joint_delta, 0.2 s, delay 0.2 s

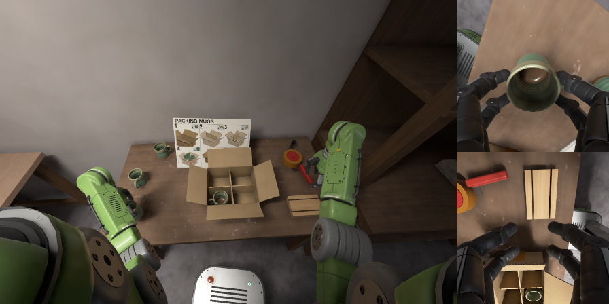R joints 16 -14 85 36 129 136 -75, 500 -314 259, 0 -1 -100, -99 -14 0, 39, tips 18 -28 147, 18 28 146, -18 28 146, -18 -28 146. L joints 46 -7 32 78 133 130 -57, 354 475 120, 0 0 -100, 81 58 0, 59, tips 19 38 146, 18 -37 146, -18 -37 146, -18 38 146. Torso joints 835. Base. Head 5 52. Camera 108 8 895, 61 5 -79, 9 -100 0

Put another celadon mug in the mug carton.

R500501499500500500500501t500500500i500500500m500500500r500500500 L469442748428322738143485t500489498i500517497m500517497r500482497 B500500500 E500500
